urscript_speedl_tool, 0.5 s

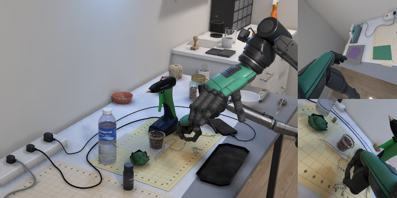R 170 788 1528, 1 99 13, -88 -5 46, 0, tips 17 40 106, 19 51 107, 7 45 63, -10 43 56, -22 42 51. L 167 420 923, 0 100 0, 96 0 26, 96, tips 15 12 123, 21 -106 124, 4 -106 125, -13 -107 122, -28 -104 102. Camera 831, 1 38 93, 100 -3 0

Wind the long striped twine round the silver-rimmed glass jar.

speedl(in_tool([-0.051, 0.122, 0.007, -0.06, -0.15, -0.17]), a=5) # right
rq_move(255) # right
set_thumb([0.000, 0.000, 0.000]) # right
set_index([0.000, 0.000, 0.000]) # right
set_middle([0.000, 0.000, 0.000]) # right
set_ring([0.000, 0.000, 0.000]) # right
set_little([0.000, 0.000, 0.000]) # right
speedl(in_tool([0.000, 0.000, 0.000, 0.00, 0.00, 0.00]), a=5) # left
rq_move(0) # left
set_thumb([0.000, 0.000, 0.000]) # left
set_index([0.000, 0.000, 0.000]) # left
set_middle([0.000, 0.000, 0.000]) # left
set_ring([0.000, 0.000, 0.000]) # left
set_little([0.000, 0.000, 0.000]) # left
